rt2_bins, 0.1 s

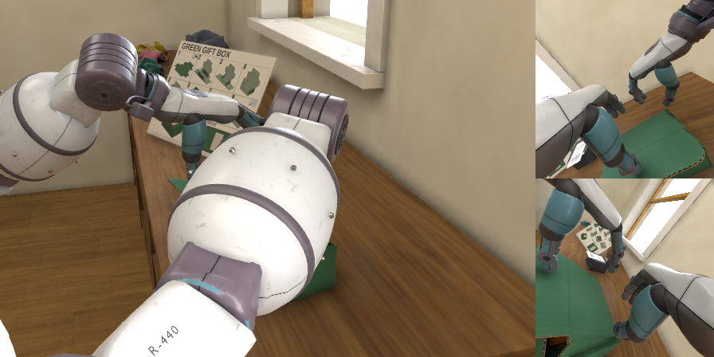R 743 -111 171, 25 23 -94, 62 70 34, 51, tips 22 22 153, 29 93 154, 6 93 155. L 666 -11 196, 31 -1 -95, -95 4 -31, 100, tips 21 2 153, 30 -118 155, 6 -118 155. Base. Camera 249 -772 535, 50 78 -38, 84 -54 -1

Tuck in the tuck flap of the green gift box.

0 135 132 125 120 137 135 146 128 128 128 128 128 128 128 128 128 125 128 121 128 128 128 37 128 128 128 128 128 128 128 128 128 128 128 128
